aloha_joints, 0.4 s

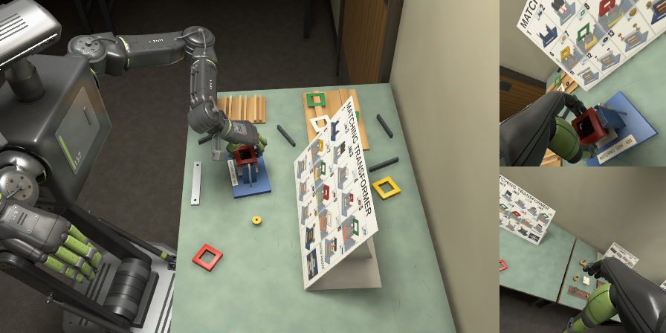R joints 36 115 14 107 117 -94 22, 287 -400 499, 0 0 -100, 100 0 0, 96, tips 15 -12 123, 21 106 124, 4 106 125, -13 107 122, -28 104 102. L joints 69 42 -84 119 37 -105 89, 444 198 94, -11 19 -98, -93 -37 3, 56, tips 15 -12 124, 24 -82 126, 7 -82 125, -10 -43 56, -22 -41 51. Torso joints 445. Base. Camera 717 -768 1234, -17 62 -77, 98 19 -6
[1.196, 0.734, -1.460, 2.078, 0.654, -1.830, 1.547, 0.58, 0.015, -0.012, 0.124, 0.024, -0.082, 0.126, 0.007, -0.082, 0.125, -0.010, -0.043, 0.056, -0.022, -0.041, 0.051, 0.622, 2.003, 0.243, 1.874, 2.049, -1.633, 0.378, 1.00, 0.015, -0.012, 0.123, 0.021, 0.106, 0.124, 0.004, 0.106, 0.125, -0.013, 0.107, 0.122, -0.028, 0.104, 0.102, 0.445, 0.000, 0.000, 0.000]

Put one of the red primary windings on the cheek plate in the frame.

[1.140, 0.876, -1.427, 2.165, 0.612, -1.631, 1.620, 0.43, 0.016, -0.023, 0.123, 0.023, -0.075, 0.125, 0.007, -0.077, 0.125, -0.010, -0.042, 0.056, -0.021, -0.041, 0.052, 0.623, 2.002, 0.243, 1.874, 2.048, -1.633, 0.377, 1.00, 0.015, -0.012, 0.123, 0.021, 0.106, 0.124, 0.004, 0.106, 0.125, -0.013, 0.107, 0.122, -0.028, 0.104, 0.102, 0.445, 0.000, 0.000, 0.000]
